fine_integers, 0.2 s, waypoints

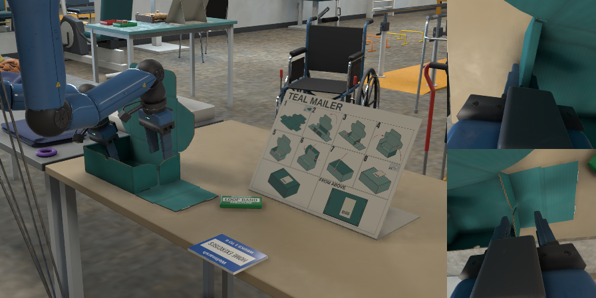R 422 -147 118, 17 6 -98, 1 -100 -6, 48. L 438 127 20, 32 1 -95, 1 -100 0, 13. Base. Camera -512 -1417 639, 64 70 -31, 74 -68 0
42240,-14739,11847,-30692,-129,-2602,4835,43802,12674,1984,-30937,-211,-5098,1307,0,0,0

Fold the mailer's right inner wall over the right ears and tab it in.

41983,-23887,11736,-28648,-156,-185,4835,43900,12585,1205,-30900,-2,-5333,423,-3,-9,0
